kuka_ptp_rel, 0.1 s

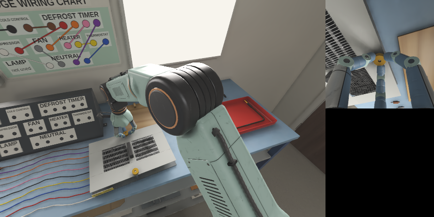R joints -23 33 80 -5 58 73, 511 226 71, 0 0 -100, 68 -74 0, 19, tips 0 -18 146, 15 9 146, -13 11 146. Torso joints 210. Base. Camera 55 185 633, 69 -22 -69, -30 -95 0

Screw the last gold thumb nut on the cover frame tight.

PTP_REL {A1 -0.05, A2 -0.11, A3 0.21, A4 -0.15, A5 -0.18, A6 7.90}
GRIP(4.5)
